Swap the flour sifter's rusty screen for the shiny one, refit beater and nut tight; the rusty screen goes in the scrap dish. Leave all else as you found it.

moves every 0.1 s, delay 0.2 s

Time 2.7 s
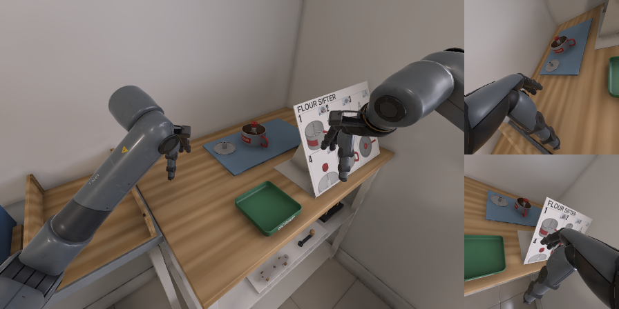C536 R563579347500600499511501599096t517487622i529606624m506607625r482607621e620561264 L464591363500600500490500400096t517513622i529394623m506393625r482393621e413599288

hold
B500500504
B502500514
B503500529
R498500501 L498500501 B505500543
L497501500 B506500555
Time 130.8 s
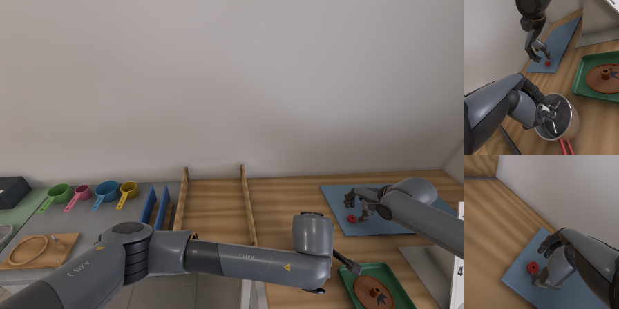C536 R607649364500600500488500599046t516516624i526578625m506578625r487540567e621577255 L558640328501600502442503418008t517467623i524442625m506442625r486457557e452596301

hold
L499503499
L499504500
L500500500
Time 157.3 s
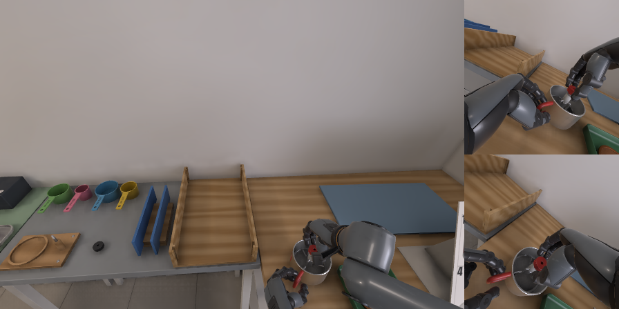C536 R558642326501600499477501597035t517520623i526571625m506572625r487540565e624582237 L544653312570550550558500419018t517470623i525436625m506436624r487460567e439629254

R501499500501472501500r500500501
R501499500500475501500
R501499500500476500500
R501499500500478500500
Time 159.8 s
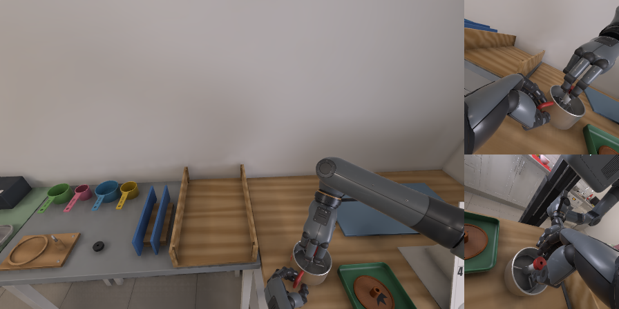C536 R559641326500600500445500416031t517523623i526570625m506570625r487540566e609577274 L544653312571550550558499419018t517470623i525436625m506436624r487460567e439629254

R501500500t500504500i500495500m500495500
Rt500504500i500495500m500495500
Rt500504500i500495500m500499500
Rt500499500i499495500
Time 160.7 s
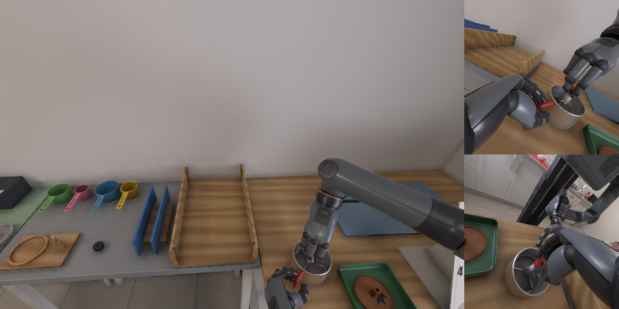C536 R559642326500600500436500423018t517529623i525562624m506564625r487540564e611577272 L544653312570550550558499419018t517470623i525436625m506436624r487460567e439629254

R500499500501548501500t504530488i499485495m500483493
R500499500501546501500t505533486i499484494m500481492r500500497
R500500500500543501500t506537483i499482492m500479490r500500497
R499500500500540501500t506538482i498481492
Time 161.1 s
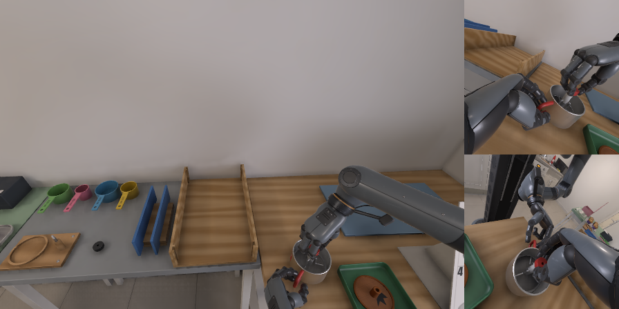C536 R559642326501600500404501471017t516529623i525561624m506564625r487540561e620574259 L544653312571550550558499419018t517470623i525436625m506436624r487460567e439629254

R499499501500535500500r500501498e512484477
R499499500500531500500r500501498
R500500501501527500500
R500500500501525500500
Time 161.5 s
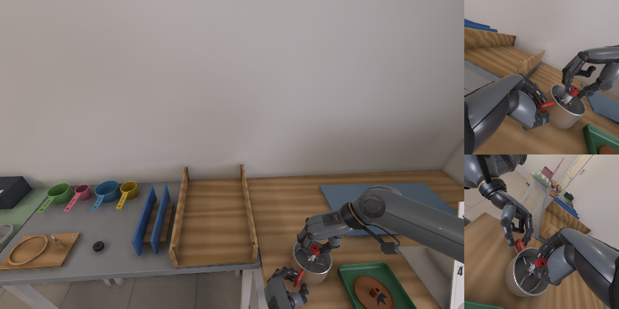C536 R559642326500600499405501532017t516529623i525561624m506564625r487541558e625568248 L544653312571550550558499419018t517470623i525436625m506436624r487460567e439629254

R499500499500523500500t506535484i499483493m500480490r500501499
R499500500500521501500t507536483m500479490
R499499500500521501500t507538482i499482493r500501499
R499500500500521500500t506536484i499483493m500480490
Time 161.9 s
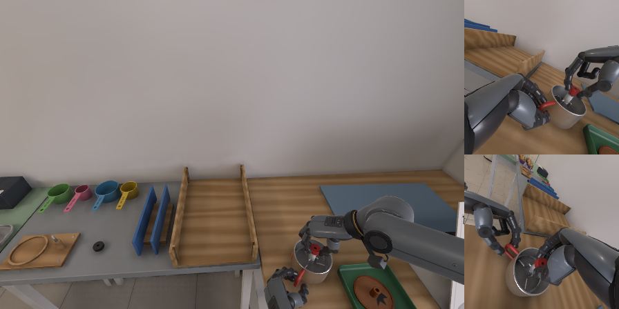C536 R559642326500600499420501560017t516529623i525561624m506564625r487542557e627567243 L544653312571550550558499419018t517470623i525436625m506436624r487460567e439629254

R499500500500522500500t506536483m500479490r500501500
R499500500500524500500t506533486i499484494m500481491
R499500500500527500500t507536483i499482493m500479490
R499500500500530500500t507538482i498481492m500478489
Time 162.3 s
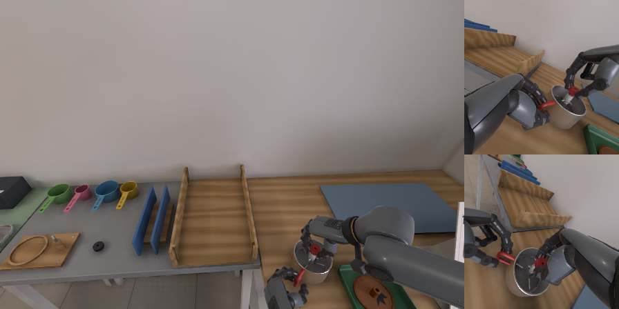C536 R558642326500600499443500582017t516530623i525561624m506564625r486543556e627571239 L544653312571550550558499419018t517470623i525436625m506436624r487460567e439629254

R498500500500534500500
R498500501500538500500
R499500501500542500500
R499500501500543500500e476539518
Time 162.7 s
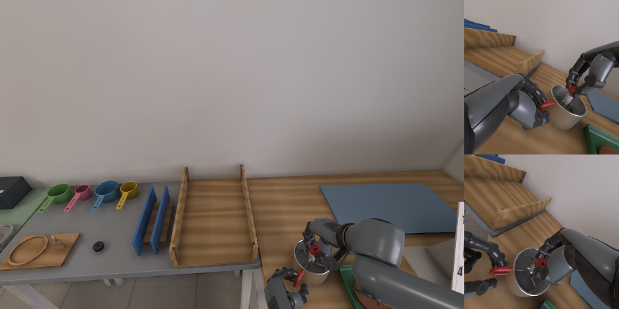C536 R558642326500600500487500599017t516530623i525561624m506564625r486543556e623585238 L544653312570550550558499419018t517470623i525436625m506436624r487460567e438629254

R498500501499544499500
R498500501499542499500
R498500500499530499500
R498500500499516499500
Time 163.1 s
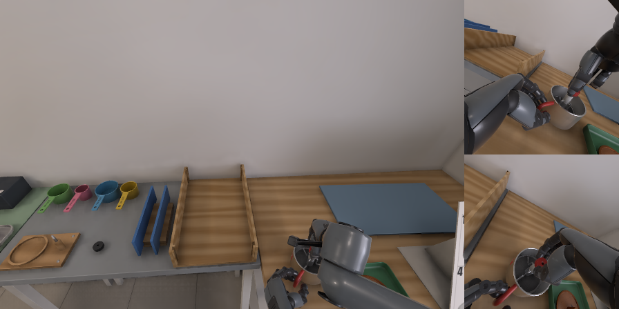C536 R558642327499600500555500583016t516530623i525561624m506564625r486543556e612601246 L544653312570550550558499419018t517470623i525436625m506436624r487460567e439629254

R499500499499507500500
R500500499500502500500t506535484i499483493m500480490
Rt505529489i499486495m500483493
Rt505527489i499487495m500484493
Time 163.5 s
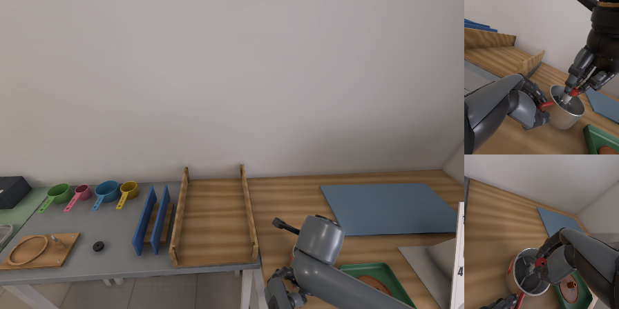C536 R557642327500600500567500574017t516530623i525561624m506564625r486543556e608604249 L544653312570550550558499419018t517470623i525436625m506436624r487460567e439629254

Rt504521493i499490497m500488495
R500500500499499500500t501507498i500496499m500496498e502496502
R500500500499498500500t499500500i500501500m500501500
R500500500500496500500t499499500m500501500
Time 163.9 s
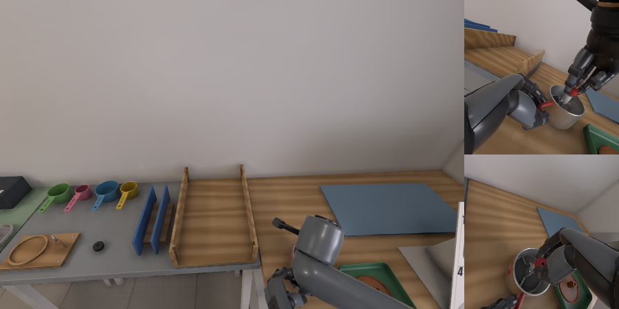C536 R557642327500600500567500574017t517529623i525561625m506564625r486543556e608604249 L544653312570550550558499419018t517470623i525436625m506436624r487460567e439629254

R500500499500491500500t500499500i500502500m500502500
R501500499500477500500t500499500i500502500m500502500
R501500499500463500500t500495500i501506500m500505500r500499502
R502500499500457500500t500494500i501507500m500507500r500499505e530462478
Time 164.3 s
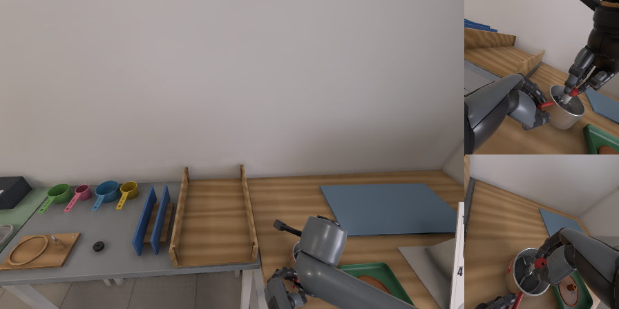C536 R557642327500600499558500582022t517526623i525564625m506566625r486543556e613600246 L544653312571550550558499419018t517470623i525436625m506436624r487460567e439629254

R502499499501456501500t500494500m500504500r500499505
R501499499501458501500t500498500r500499505
R500500499500461500500t500501500r500499505
R501499500500465500500r500499504
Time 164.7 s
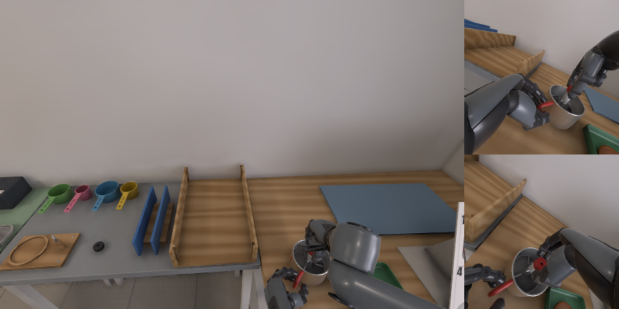C536 R558642327500600499498501600035t517520624i526571625m506572625r487542561e623584238 L544653312570550550558500419018t517470623i525436625m506436624r487460567e438629254

R501499500500468501500r500499503
R501499500500472501500r500499502
R501499500500475501500
R501499500500477501500
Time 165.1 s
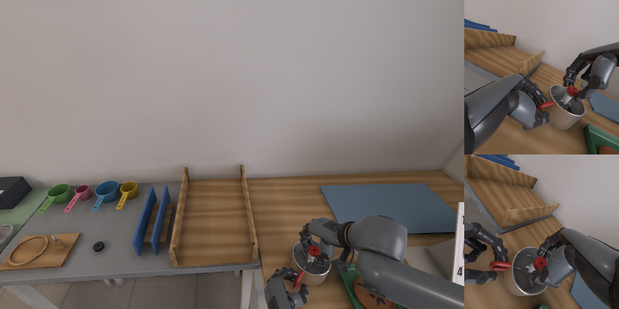C536 R558642326501600500446501584033t517522624i526571625m506572625r487540566e627572239 L544653312570550550558500419018t517470623i525436625m506436624r487460567e439629254

R500499500500478500500
R500500500500479500500
R501500500500479500500
R501499500500477500500
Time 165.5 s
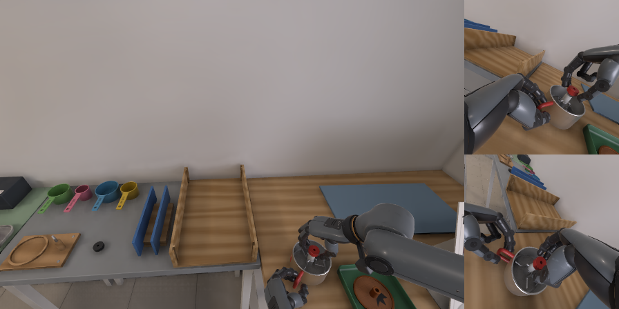C536 R558642326500600500423500564033t517522624i526571625m506572625r487540567e627566244 L544653312570550550558500419018t517470623i525436625m506436624r487460567e439629254

R500499500500476500500
R500499500500473500500
R500500499500470500500
R500500499499466499500
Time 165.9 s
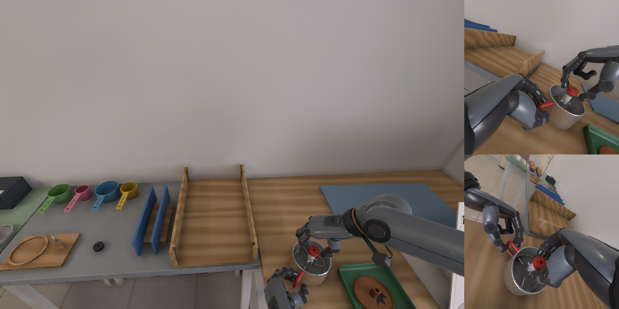C536 R559642326500600500406500534033t517522624i526571625m506572625r487540567e625568249 L544653312570550550558500419018t517470623i525436625m506436624r487460567e439629254

R500500500499462499500e486511529
R500500500500457499500
R501500500500453499500
R501500500500450499500
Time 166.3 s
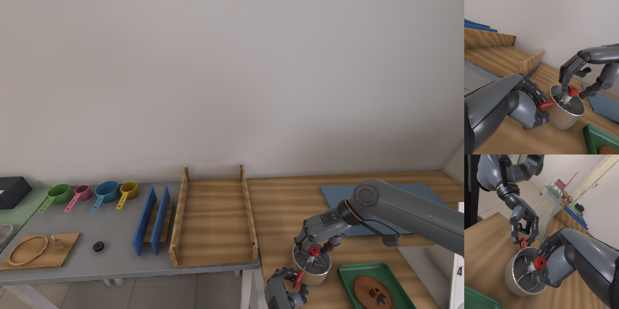C536 R559642326500600500404500473033t517522624i526571625m506572625r487540567e619572260 L544653312570550550558500419018t517470623i525436625m506436624r487460567e439629254

R500500500500451499500e474505535
R500500500499465499500
R501500500499482499500
R501501500500493499500
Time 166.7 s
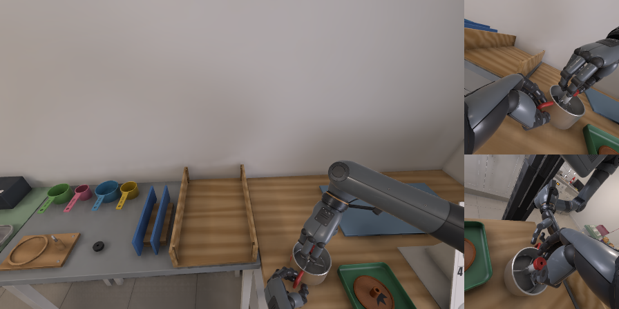C536 R559641326499600500441499420033t517522624i526571625m506572625r487540567e610575273 L544653312570550550558499419018t517470623i525436625m506436624r487460567e439629254

hold
hold
hold
R500500500500501499500t500503500i500497500m500496500
